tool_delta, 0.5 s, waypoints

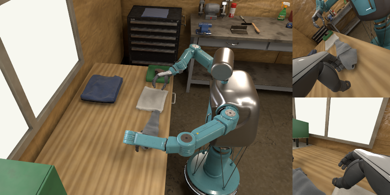R 93 946 1252, -29 78 -55, -96 -25 16, 39, tips 15 20 124, 21 74 125, 4 74 125. L -39 1083 844, 0 100 0, -20 0 -98, 43, tips 15 -18 124, 22 -76 125, 4 -76 126. Base. Camera 1979, 0 64 77, 100 -1 0

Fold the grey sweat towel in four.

R500500500500500500499t500500500i500500500m500500500 L508490489501499441503t500503500i500498500m500498500
